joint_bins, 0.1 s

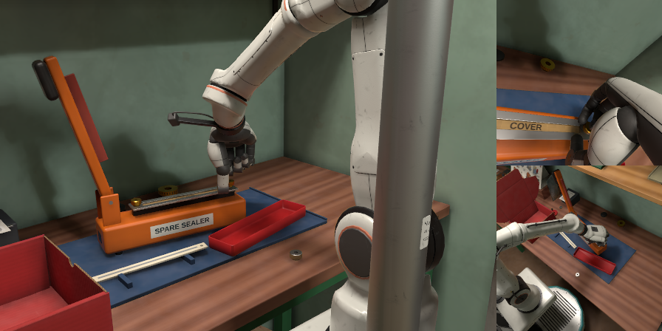R joints 4 1 123 -53 34 59, 594 -98 99, 3 -2 -100, 80 -60 4, 11, tips 24 43 155, 25 88 156, 9 61 106, -14 57 94, -30 55 85. Torso joints 459. Camera -309 541 507, 75 -59 -30, -62 -78 -1

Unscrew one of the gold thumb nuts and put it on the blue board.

131 131 124 131 127 124 19 128 128 128 128 128 128 128 128 128 128 128 128 128 128 128 128
